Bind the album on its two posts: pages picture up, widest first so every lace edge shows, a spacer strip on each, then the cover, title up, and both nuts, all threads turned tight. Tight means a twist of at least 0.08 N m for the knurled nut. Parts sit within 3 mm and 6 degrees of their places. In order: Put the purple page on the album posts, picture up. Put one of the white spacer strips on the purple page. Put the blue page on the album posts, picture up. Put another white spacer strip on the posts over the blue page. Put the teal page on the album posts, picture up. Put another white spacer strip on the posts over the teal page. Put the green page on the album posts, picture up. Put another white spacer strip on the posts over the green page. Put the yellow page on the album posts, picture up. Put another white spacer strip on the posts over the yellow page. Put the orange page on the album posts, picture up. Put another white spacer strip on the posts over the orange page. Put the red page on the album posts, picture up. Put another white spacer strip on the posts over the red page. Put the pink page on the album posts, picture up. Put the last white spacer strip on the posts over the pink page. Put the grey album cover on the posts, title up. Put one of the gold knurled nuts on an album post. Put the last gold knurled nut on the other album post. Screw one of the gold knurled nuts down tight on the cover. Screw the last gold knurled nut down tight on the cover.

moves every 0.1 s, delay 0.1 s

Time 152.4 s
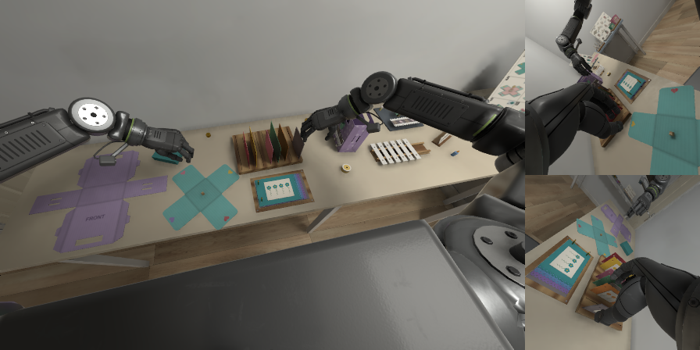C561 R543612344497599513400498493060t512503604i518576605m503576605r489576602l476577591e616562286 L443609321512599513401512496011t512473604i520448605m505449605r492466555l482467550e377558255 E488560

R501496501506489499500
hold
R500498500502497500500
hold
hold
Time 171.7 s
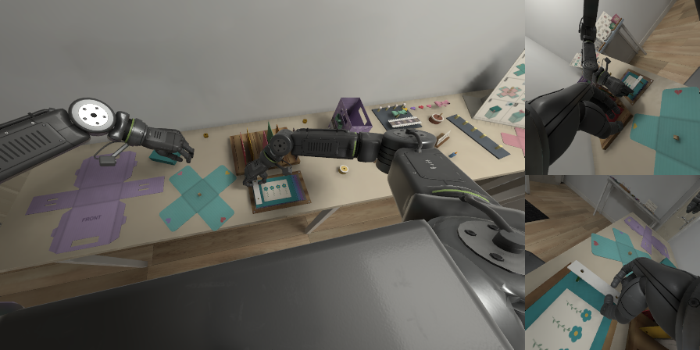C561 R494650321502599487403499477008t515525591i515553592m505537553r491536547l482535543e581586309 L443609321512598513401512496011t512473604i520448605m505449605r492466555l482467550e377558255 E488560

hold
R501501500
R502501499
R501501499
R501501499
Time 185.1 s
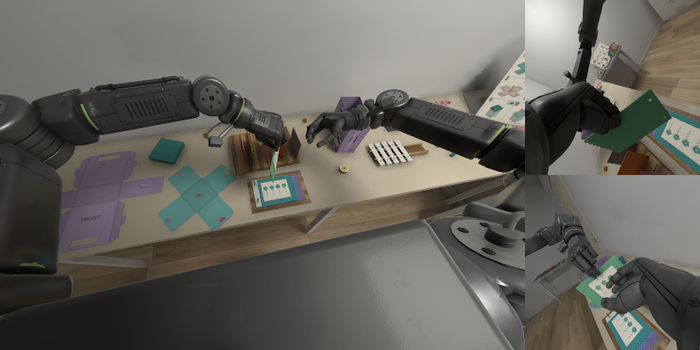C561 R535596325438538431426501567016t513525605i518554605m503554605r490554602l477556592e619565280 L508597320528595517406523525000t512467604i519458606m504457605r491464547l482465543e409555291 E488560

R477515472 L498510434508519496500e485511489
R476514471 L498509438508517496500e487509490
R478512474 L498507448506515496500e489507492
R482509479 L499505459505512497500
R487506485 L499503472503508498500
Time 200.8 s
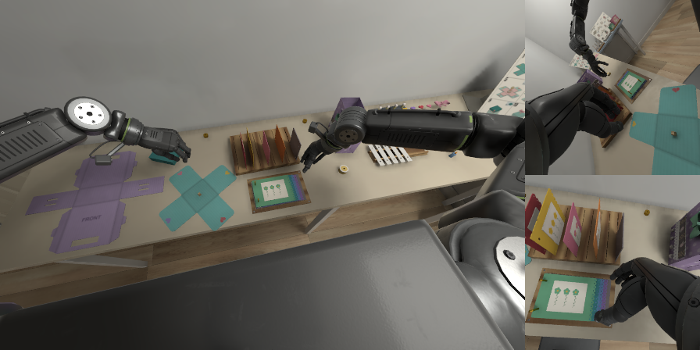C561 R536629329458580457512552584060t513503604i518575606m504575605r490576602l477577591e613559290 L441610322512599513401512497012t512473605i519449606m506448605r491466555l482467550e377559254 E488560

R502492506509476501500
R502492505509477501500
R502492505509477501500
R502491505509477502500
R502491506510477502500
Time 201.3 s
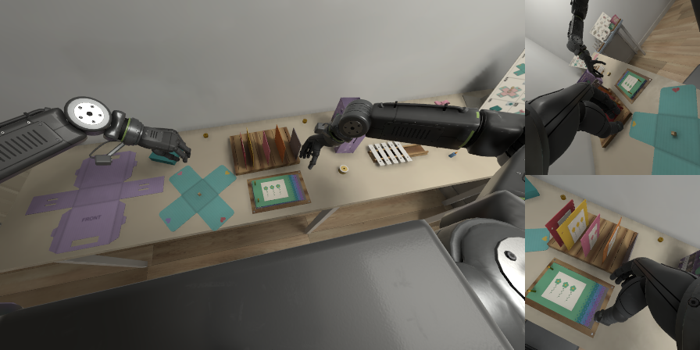C561 R537626332472585455482541589060t513503604i518575606m504575605r490576602l477577591e614558289 L441609322512599513401512497012t512473605i519449606m506448605r491466555l482467550e377559254 E488560

R502491505510477502500
R502492505510477502500
R502492505510477502500
R502492505510477502500
R502491504511477502500e500495501
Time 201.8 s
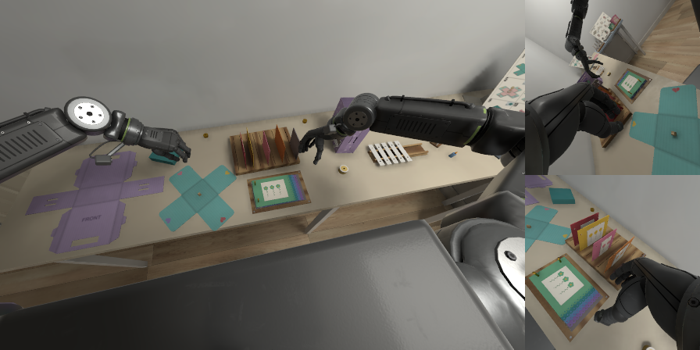C561 R538623335484590460452528583060t513503604i518575606m504575605r490576602l477577591e615558288 L441609322512599513401512497012t512473605i519449606m506448605r491466555l482467550e377559254 E488560

R502492504511477501500e500496500
R502492504511478501500
R502492504511478501500
R502492504511478502500
R502492504511477502500
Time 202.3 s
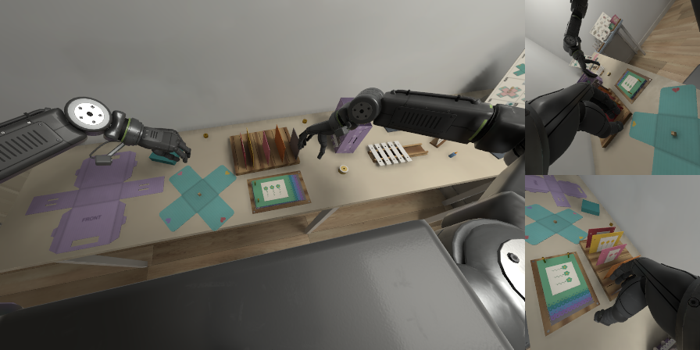C561 R540620337493595471427515567060t513503604i518575606m504575605r490576602l477577591e615557288 L441610322512599513401512497012t512473605i519449606m506448605r491466555l482467550e377559254 E488560

R502492504512477501500
R502492504512478501500
R502492504512478501500
R503492504512478501500
R503492504512478501500
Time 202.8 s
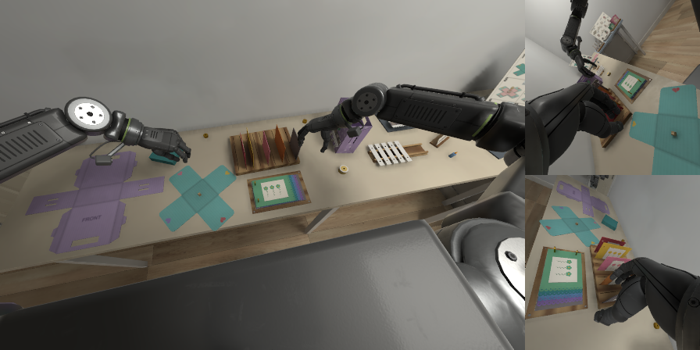C561 R541617340498599486409505542060t513503604i518575606m504575605r490576602l477577591e615557288 L441610322512599513401512497012t512473605i519449606m506448605r491466555l482467550e377559254 E488560

R503493503512478501500
R503493503512478501500
R503493503513478500500
R503492504513478500500
R503492503513479500500
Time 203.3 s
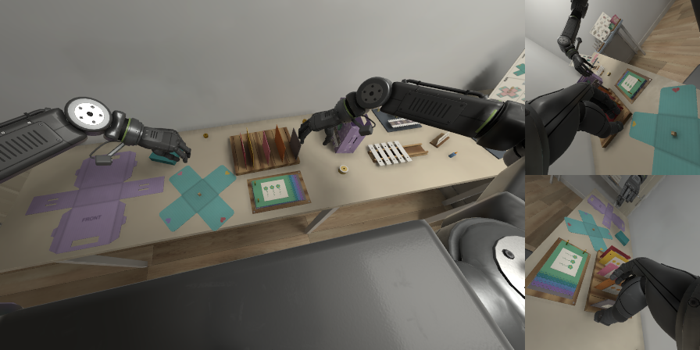C561 R542615342499600503401499511060t513503604i518575606m504575605r490576602l477577591e615557287 L441610322512599513401512497012t512473605i519449606m506448605r491466555l482467550e377559254 E488560

R503493503512480500500
R502494502511482500500
R502495502509485500500e498496504
R501496501506489500500e498497503
R501497501504494500500
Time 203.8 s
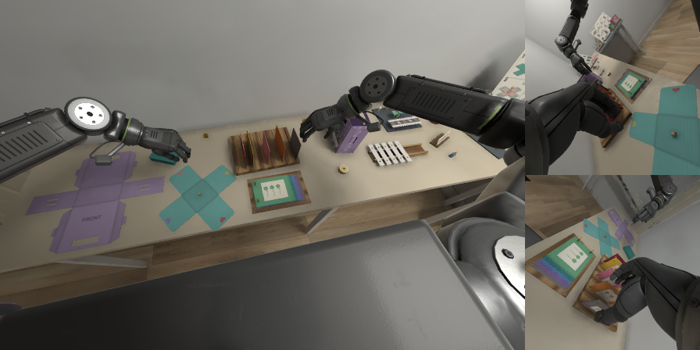C561 R543612344496598518401499485060t513503604i518575606m504575605r490576602l477577591e615557288 L441610322511599513401512497012t512473605i519449606m506448605r491466555l482467550e377559254 E488560

hold
hold
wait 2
Rt500498500i499502500m500496499r500499500
Rt500494500i498507500m500481492r500486497l501494502
Rt500490500i496511499m501465474r501465482l503474499
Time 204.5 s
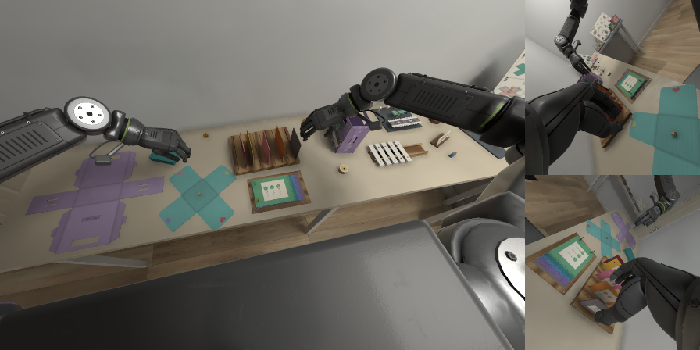C561 R543612345496598520402499481060t513503604i518576606m504575605r490576602l477577591e615557288 L441609322511599513401512497012t512473605i519449606m506448605r491466555l482467550e377559254 E488560

Rt500489499i496511498m502467462r502462466l506456482
Rt500492499r502474458l504463463
Rr501490471l502482462
Rm500498494r501498489l500499477
Rm500500496r500500498
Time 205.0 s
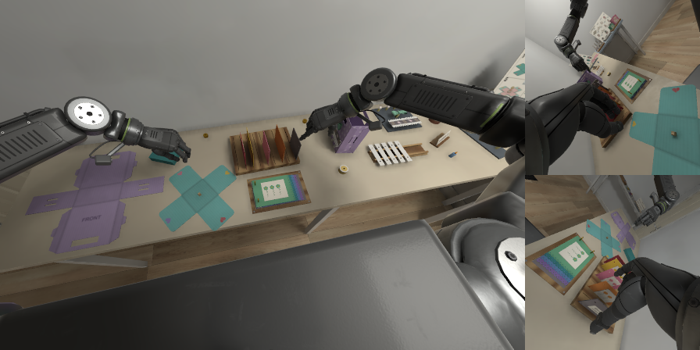C561 R543612345496598520402499481060t512490603i513588604m505537567r492534560l482531560e615557288 L441609322512599513401512497012t512473605i519449606m506448605r491466555l482467550e377559254 E488560

Rr500500498l500500496
B500496500
B500488500
B501479500
B501471500
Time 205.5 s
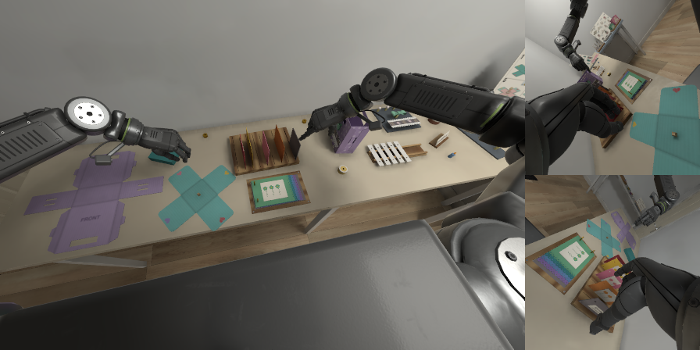C561 R543611345496598520402500481060t512490603i513589604m505537563r492534556l482532550e617557288 L441610322512598513401512497012t512473605i519449606m506448605r491466555l482467550e378559255 E488560

B502463500
B502456500
B502450500
B502444500
B502440500
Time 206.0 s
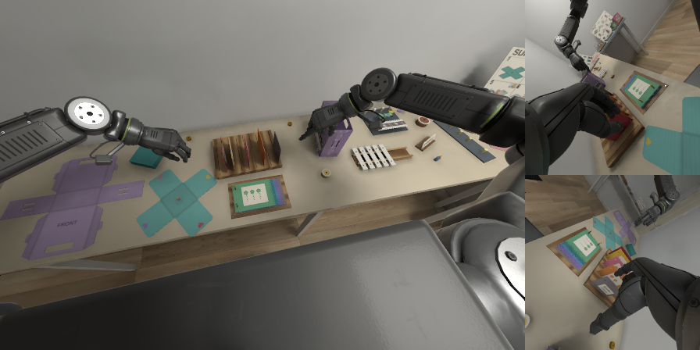C561 R543611345496598520402500481060t512490603i513589604m505537563r492534556l482532550e616557288 L441610322512599513401512497012t512473605i519449606m506448605r491466555l482467550e377559254 E488560

B502436500
B502434500
B503432500
B503432499
B502433499
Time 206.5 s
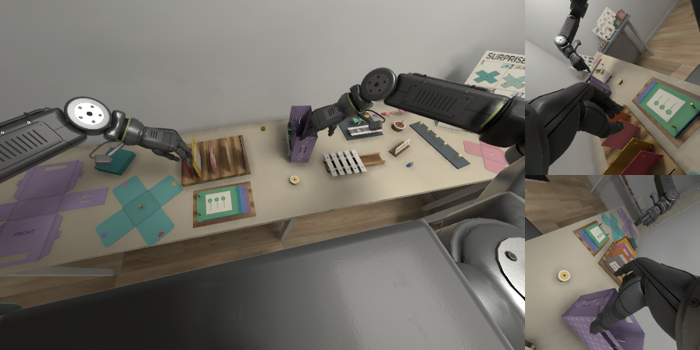C561 R543611345496598520402499481060t512490603i513589604m505537563r492534556l482532550e615557288 L441609322512599513401512497012t512473605i519449606m506448605r491466555l482467550e376559254 E488560

B502435500
B502437500
B502441500
B502447500
B502453500
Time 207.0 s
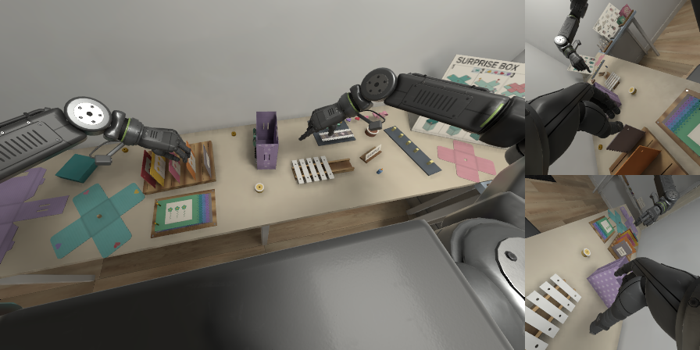C561 R543612345495598520402499481060t512490603i513589604m505537563r492534556l482532550e615557288 L441609322511599513401512497012t512473605i519449606m506448605r491466555l482467550e376559254 E488560

B502460500
B501467500
B501475500
B501483500
B500492500
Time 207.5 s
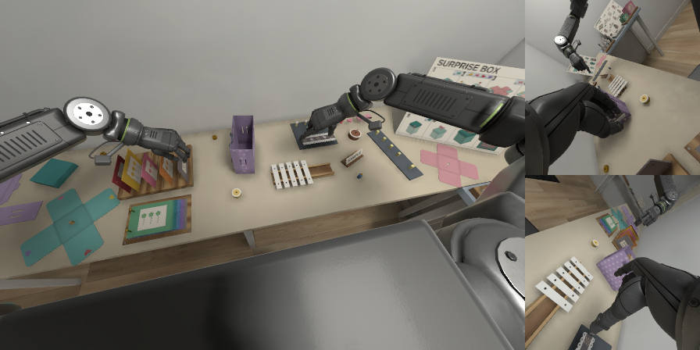C561 R542612344495598520402499481060t512490603i513589604m505537563r492534556l482532550e614557287 L440609322511599513401512497012t512473605i519449606m506448605r491466555l482467550e376559254 E488560

hold
hold
hold
hold
hold
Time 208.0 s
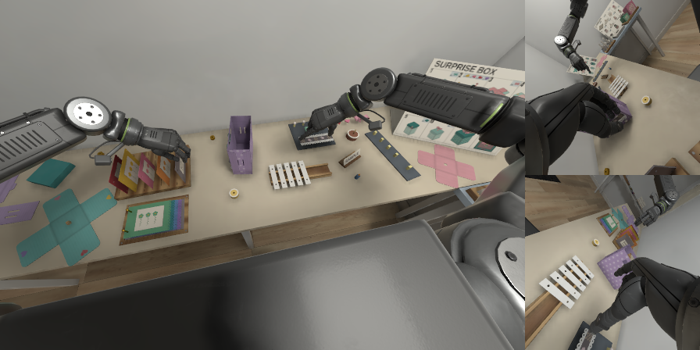C561 R543611345496598520402500481060t512490603i513589604m505537563r492534556l482532550e616557288 L441610322512598513401512497012t512473605i519449606m506448605r491466555l482467550e377559255 E488560

hold
R499510500498500500500t500504501i499496501
R498521501496500499500t500509500i499489497
R497537503494500498500t500512496i500484490
R498549506492500498500t500513489i500486487
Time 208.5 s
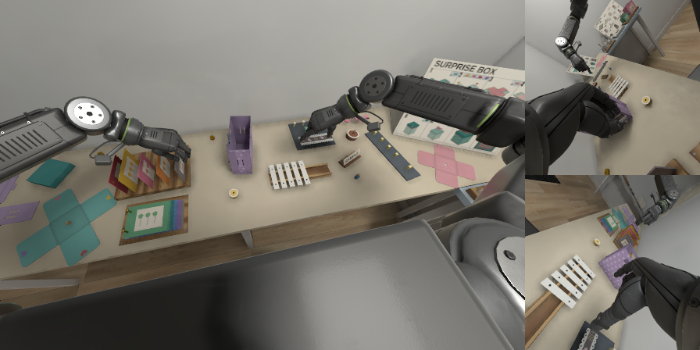C561 R543614345496598518402499481054t513493604i512584605m505537563r492534556l482532550e615557289 L441609322511599513401512497012t512473605i519449606m506448605r491466555l482467550e377559255 E488560

R497558507491500498500t500512487i501490490
R497562507490500498500t500510490i501490495
R497561506490500498500t501511495i501490499e473524525
R497555504491500498500t501510498i500495499
R498544503t501505499i501495500
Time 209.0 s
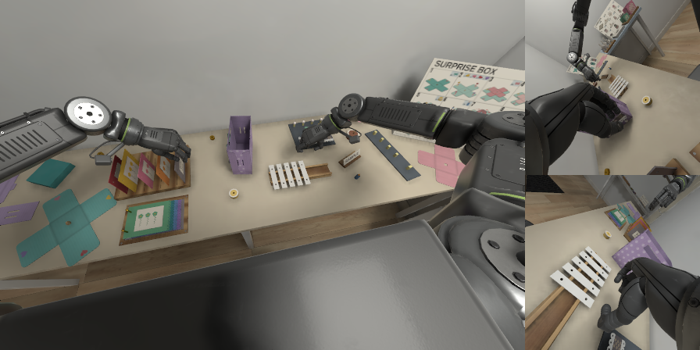C561 R542637347498600505402499481025t513512591i513563591m505537563r492534556l482532550e606566298 L441609322511599513401512497012t512473605i519449606m506448605r491466555l482467550e377559254 E488560

R499532501i500496500
R500519499500500499500
Rt500501500
R500502499t500504500
Rt500501500i500498499
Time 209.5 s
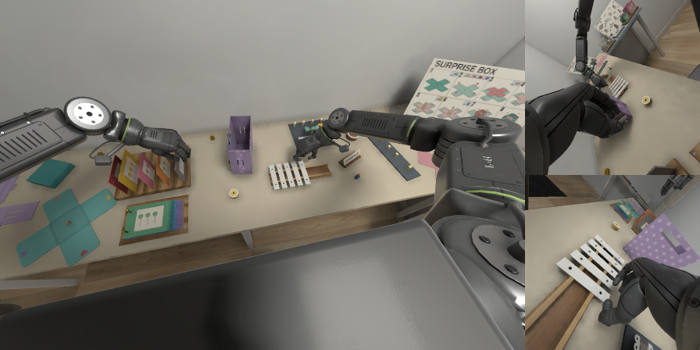C561 R541650348500600500402500481017t514518590i514557592m505537563r492534556l482532550e601572301 L441609322511599513401512497012t512473605i519449606m506448605r491466555l482467550e377558254 E488560

Rt500503499i501496498m500500498r500500498l501501499
Rt500500501i500499500m499500500r500500499l501500500
Rt500503500i500498500m500500499l500500499
Rt500501500i499503501m500500501r500500501l500500501
hold
hold
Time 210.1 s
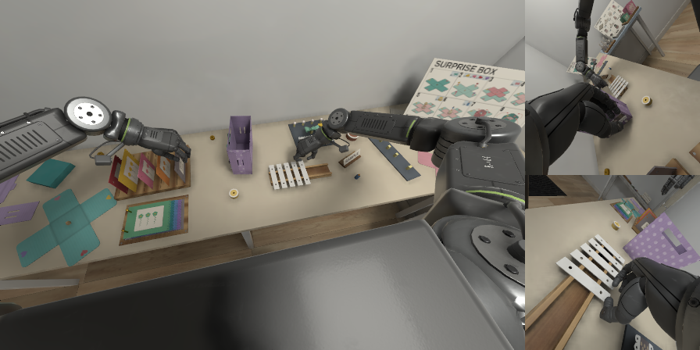C561 R541651348500600500402500481011t514522590i515555591m505536562r492533555l482533549e601572302 L441610322512599513401512497012t512473605i519449606m506448605r491466555l482467550e377559254 E488560

R501505492
R502511485
R502515484
R502515487
R501513493
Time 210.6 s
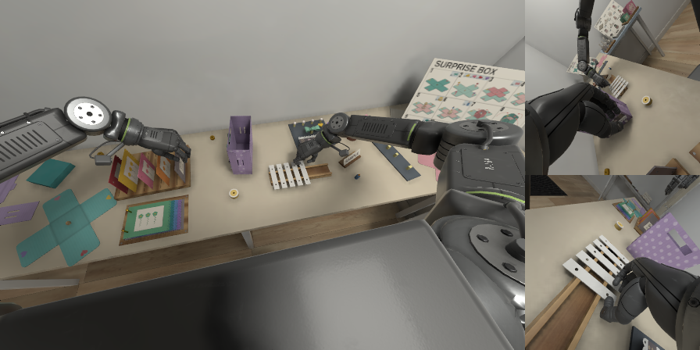C561 R542653345500600500402500481013t514522590i514558591m505537562r492534556l482533550e602573300 L441610322512599513401512497012t512473605i519449606m506448605r491466555l482467550e377559254 E488560

R500512496
hold
hold
R500501499t500500501
Ri500500501
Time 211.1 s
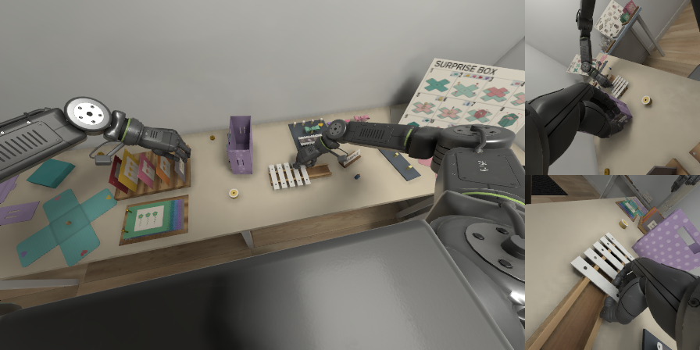C561 R542658343500600500402500481012t514522590i514557591m505537562r492534556l482533550e602575300 L441610322512599513401512497012t512473605i519449606m506448605r491466555l482467550e377559254 E488560

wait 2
Rt501505500i501496501
hold
Ri500495500
Ri500495500
Rt500499499i500498499l500500499
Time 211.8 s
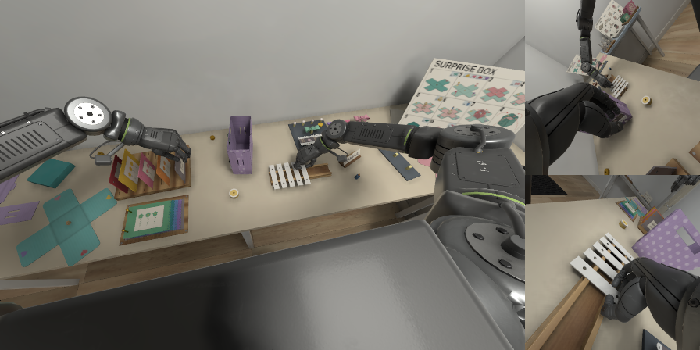C561 R542658344500600500402500481007t514525591i515554591m505537562r492534556l482533550e602575300 L441610322512599513401512497012t512473605i519449606m506448605r491466555l482467550e377559255 E488560

Rt501503498i501495498m500500498r500500498l500500498
Rt501507496i502493496m500500497
Rt501506498i501494498r500500497l501500498
R501501499t501508497i501493497m500500497l501500498
Ri501492497m500500497r500500498
Rr500500498l500500498
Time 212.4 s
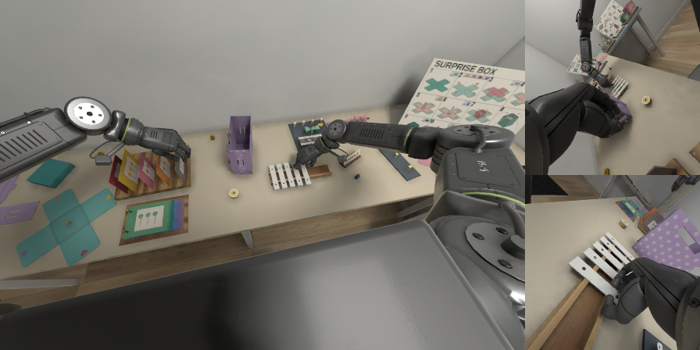C561 R542658344500600500402500481008t515525590i515553591m505537559r492534553l482533548e602575300 L441610322512599513401512497012t512473605i519449606m506448605r491466555l482467550e377559254 E488560

hold
Rm500500497r500500498l500500498
hold
Rr500500498l500501498
Rm500501498r500501498
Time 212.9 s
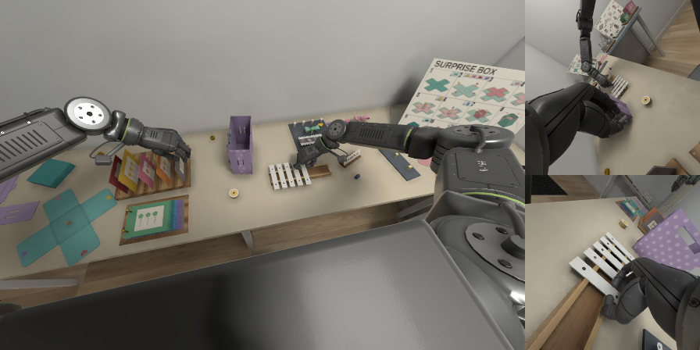C561 R542658344500600500402500481008t515525590i515553591m505537554r492533550l482534544e602575300 L441610322512599513401512497012t512473605i519449606m506448605r491466555l482467550e377559254 E488560

R501500499
R501496499
R500489499
R498480498r500501499l500501499e505489499
R494472496e507484498
R485463492502500500500e507479500
R476456488503500501500
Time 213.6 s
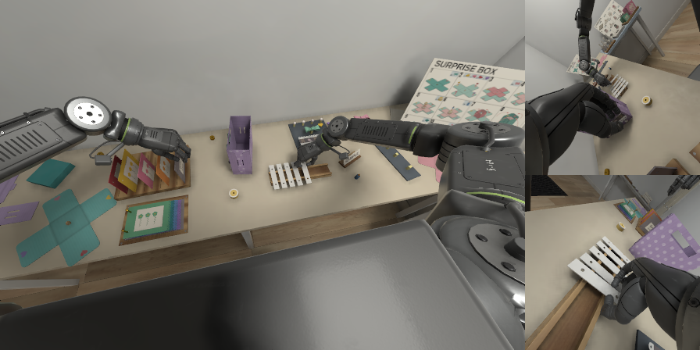C561 R541653343500600500402500481008t515525590i515553591m505538553r492535548l482535543e603572299 L441609322512599513401512497012t512473605i519449606m506448605r491466555l482467550e377559254 E488560

R466452485504500501500r499501499
R460452481504500501500
R455455479504499501500
R451459477504499501500
R447465475503499502500
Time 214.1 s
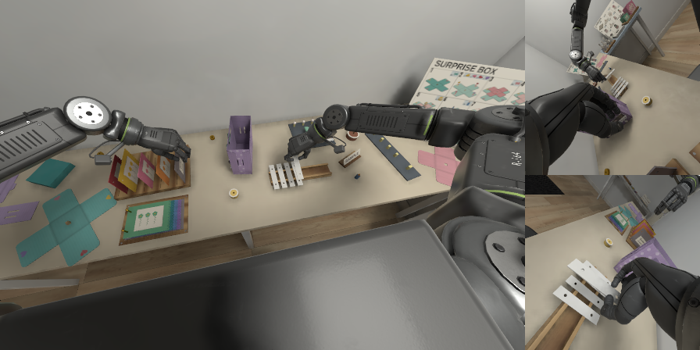C561 R528634338500600506402501481008t515525590i515553591m505538553r491536547l482535543e605563300 L441609322512599513401512497012t512473605i519449606m506448605r491466555l482467550e377558254 E488560

R444471474503500502500e478488521
R442478473504500502500e471487525
R441483473504500501500e466490527
R444487474504499501500e463495526
R448491476503499501500e463496524
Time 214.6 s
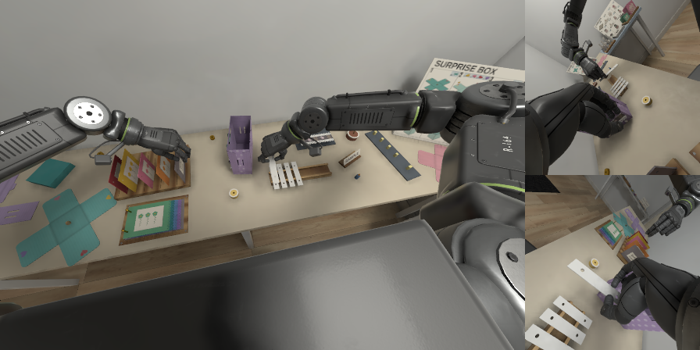C561 R505623328498599511402500481008t515525590i515553591m505538553r491536547l482535543e596558308 L441609322511599513401512497012t512473605i519449606m506448605r491466555l482467550e377558254 E488560

R459493480503500501500
R470496485502500501500
R482497490
hold
R498499498500500501500
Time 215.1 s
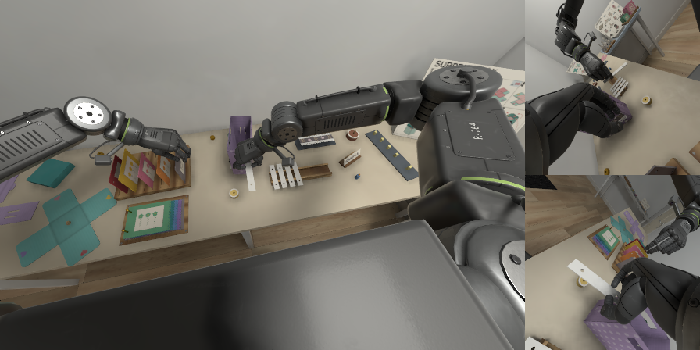C561 R489620321498599515402501480008t515525590i515553591m505538553r491536547l482535543e584557316 L441609322512599513401512497012t512473605i519449606m506448605r491466555l482467550e377558254 E488560

hold
R501500499
hold
B500502500
B500508500
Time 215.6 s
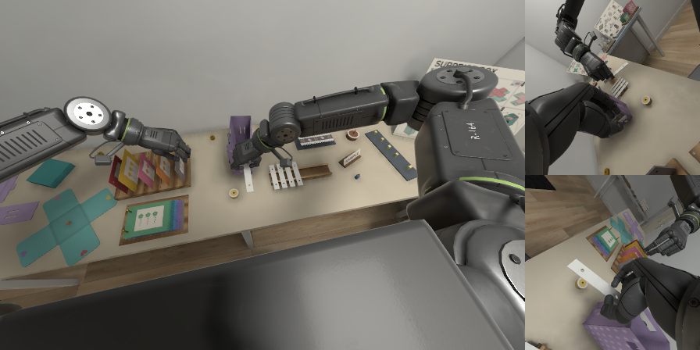C561 R488620320497599515402500480008t515525590i515553591m505538553r491536547l482535543e583558316 L441609322512599513401512497012t512473605i519449606m506448605r491466555l482467550e377558254 E488560

B500516500
B499524500
B499532500
B499540500
B500547500
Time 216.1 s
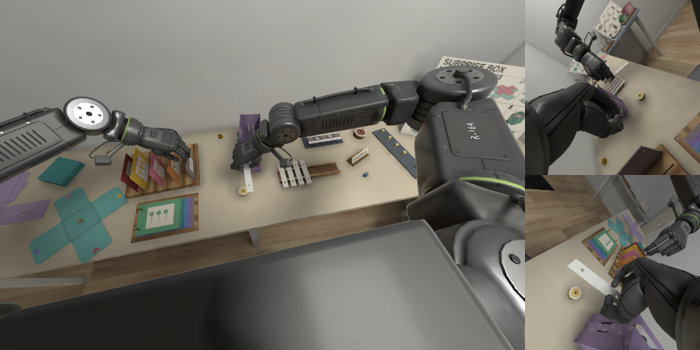C561 R487620320497599515402500480008t515525590i515553591m505538553r491536547l482535543e584558316 L440609322511599513401512497012t512473605i519449606m506448605r491466555l482467550e378558254 E488560

B499552500
B499557500
B499561500
B499564499
B499566499
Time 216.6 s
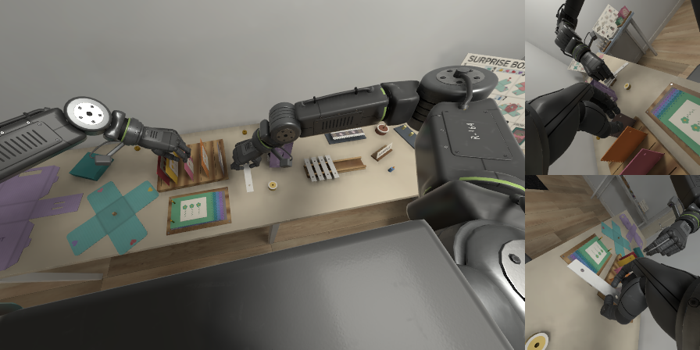C561 R488620320497599515402500480008t515525590i515553591m505538553r491536547l482535543e586558316 L441609322511599513401512497012t512473605i519449606m506448605r491466555l482467550e380559255 E488560

B499568500
B499568500
B499566500
B499563500
B498560500
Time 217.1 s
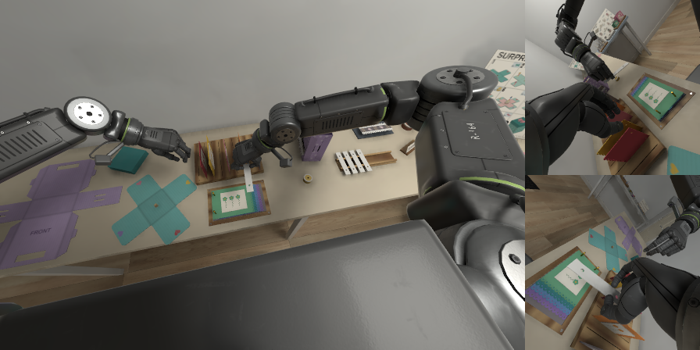C561 R488620320497599515402500480008t515525590i515553591m505538553r491536547l482535543e587558317 L441610322512598513401512497012t512473605i519449606m506448605r491466555l482467550e381559255 E488560

B499556500
B499551500
B499545500
B499538500
B500530500
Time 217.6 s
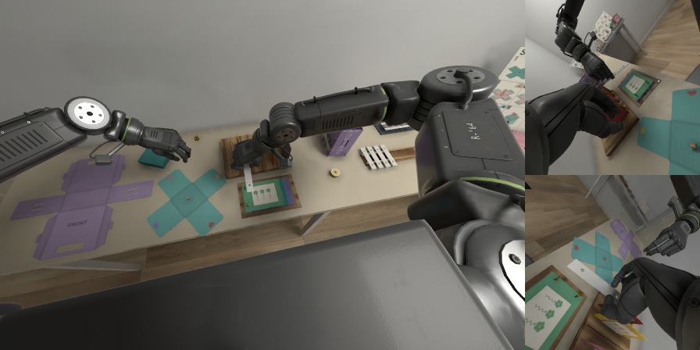C561 R488620320497599515402500480008t515525590i515553591m505538553r491536547l482535543e586558316 L441610322512598513401512497012t512473605i519449606m506448605r491466555l482467550e380558255 E488560

B500522500
B500514500
hold
hold
hold
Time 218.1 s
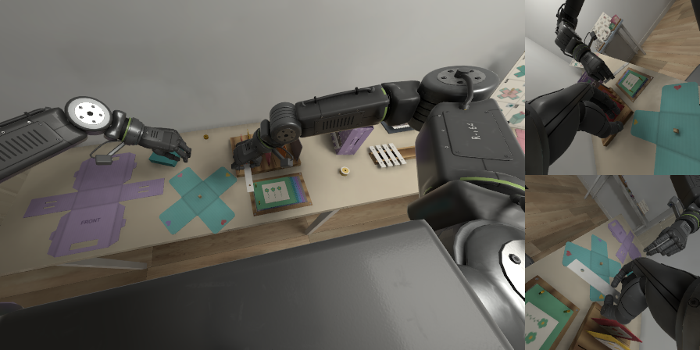C561 R488620320497599515402500480008t515525590i515553591m505538553r491536547l482535543e585558316 L441610322512598513401512497012t512473605i519449606m506448605r491466555l482467550e378558255 E488560

R501502500498503498500 B500500500
R499505500497506496500
R498510501494510494500
R499514502492513492500
R500518503490516491500
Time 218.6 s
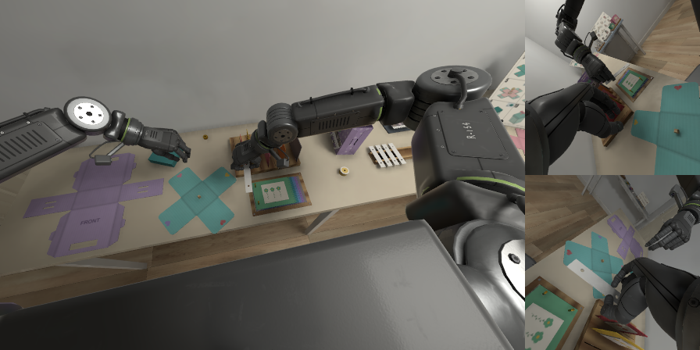C561 R488622321502599510401504487008t515525590i515553591m505538553r491536547l482535543e582558316 L441610322512599513401512497012t512473605i519449606m506448605r491466555l482467550e377559254 E488560

R501522504489516490500
R502531506488512493500
R502540507489505497500
R503540506493495503500
R503535504497487508500
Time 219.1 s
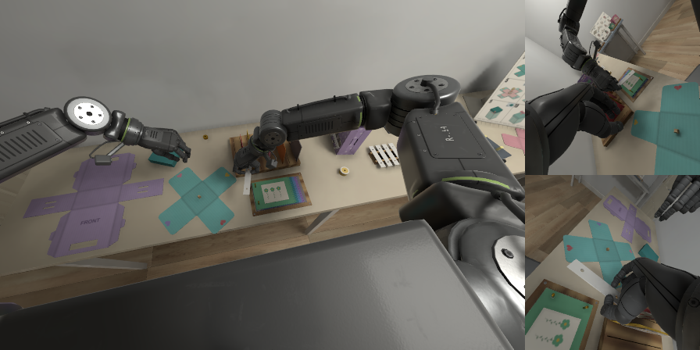C561 R488634323513599493401513502008t515525590i515553591m505538553r491536547l482535543e576563318 L441609322512599513401512497012t512473605i519449606m506448605r491466555l482467550e377558254 E488560

R504526503501484510500
R503521502502484510500
R502518501502488508500e501515496
R501517500
R501512499501497502500
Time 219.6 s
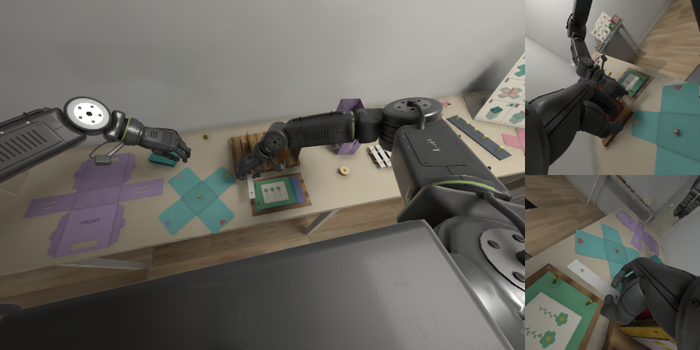C561 R489645324502600494402501482008t515525590i515553591m505538553r491536547l482535543e577573316 L441609322512599513401512497012t512473605i519449606m506448605r491466555l482467550e377558254 E488560

R501507499
hold
hold
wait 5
R504500496499499500500
R507501493
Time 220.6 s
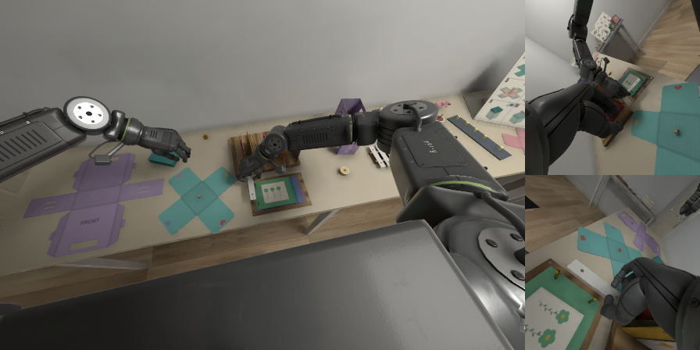C561 R489648324501600495402500480008t515525590i515553591m505538553r491536547l482535543e577574316 L441609322512599513401512497012t512473605i519449606m506448605r491466555l482467550e377558254 E488560

R509501490498498500500
R510502489
R510502489497498499500
R510502489
R508503491
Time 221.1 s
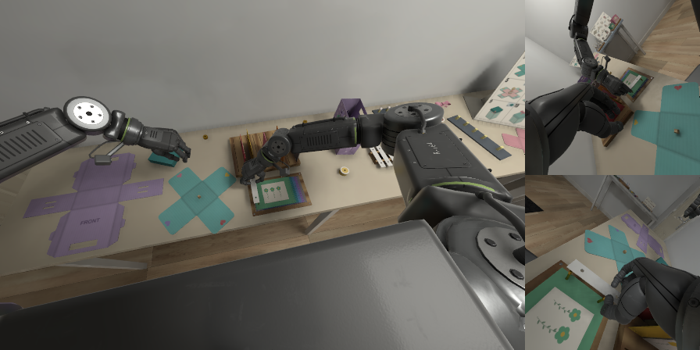C561 R492648321502600493402500478008t515525590i515553591m505538553r491536547l482535543e579575314 L441609322512599513401512497012t512473605i519449606m506448605r491466555l482467550e377558254 E488560

R505504494
R503504497499500500500
R501503498
hold
R500501498
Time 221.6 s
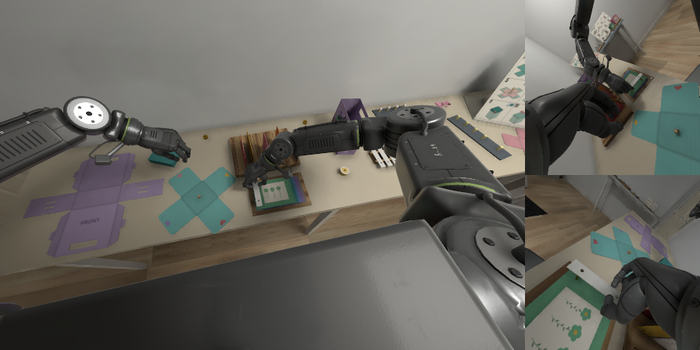C561 R494650319502600491403500477008t515525590i515553591m505538553r491536547l482535543e580576314 L441609322512599513401512497012t512473605i519449606m506448605r491466555l482467550e377558254 E488560

R500501499
hold
R500501500
hold
R501501500
